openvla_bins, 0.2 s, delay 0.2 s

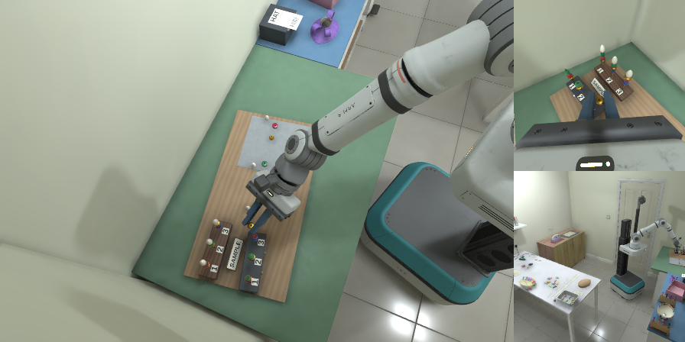R -13 123 787, -50 74 44, -68 -66 32, 16. Camera 900, -5 -39 -92

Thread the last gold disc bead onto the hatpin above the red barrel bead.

130 132 129 128 128 128 0
